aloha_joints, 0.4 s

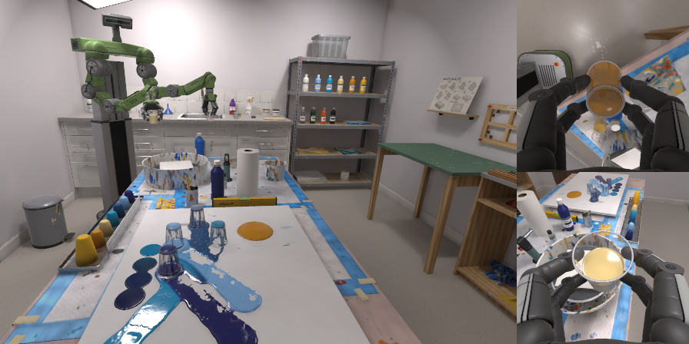R joints -10 -28 75 70 111 87 -70, 600 -278 346, 66 -56 -50, -64 -76 0, 45, tips 18 -30 146, 18 31 146, -18 29 146, -18 -29 146. L joints 11 19 66 31 113 156 -79, 586 301 315, 0 0 -100, 100 0 0, 36, tips 19 29 146, 18 -23 146, -18 -20 146, -18 26 146. Torso joints 783. Base. Camera 1844 -1492 559, -40 86 -31, 90 43 3
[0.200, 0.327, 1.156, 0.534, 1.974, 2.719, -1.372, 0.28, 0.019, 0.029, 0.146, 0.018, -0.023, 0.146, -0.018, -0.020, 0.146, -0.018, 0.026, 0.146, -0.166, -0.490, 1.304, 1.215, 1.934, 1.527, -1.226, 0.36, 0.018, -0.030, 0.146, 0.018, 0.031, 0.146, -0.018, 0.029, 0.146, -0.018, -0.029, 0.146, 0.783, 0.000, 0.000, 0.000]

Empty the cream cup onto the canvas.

[0.199, 0.328, 1.154, 0.534, 1.974, 2.719, -1.371, 0.16, 0.018, 0.023, 0.145, 0.017, -0.014, 0.143, -0.019, -0.014, 0.144, -0.019, 0.017, 0.144, -0.166, -0.490, 1.304, 1.215, 1.934, 1.527, -1.226, 0.24, 0.018, -0.022, 0.144, 0.018, 0.016, 0.143, -0.018, 0.017, 0.143, -0.018, -0.017, 0.143, 0.783, 0.006, -0.117, 0.244]
